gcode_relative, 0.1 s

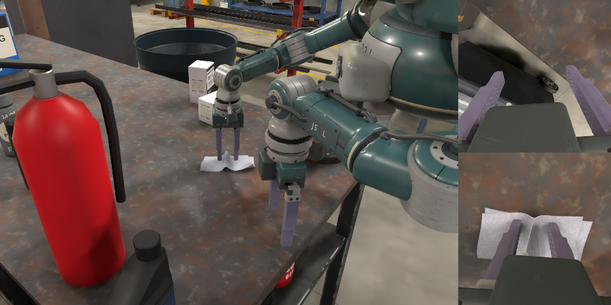R 358 -267 895, 0 0 -100, -100 9 0, 34. L 317 134 1011, 0 0 -100, 0 -100 0, 80. Camera 467 591 1440, -11 -84 -53, -99 13 1

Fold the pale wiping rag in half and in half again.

T1 G91 G1 X5.4 Y-0.6 Z0.0
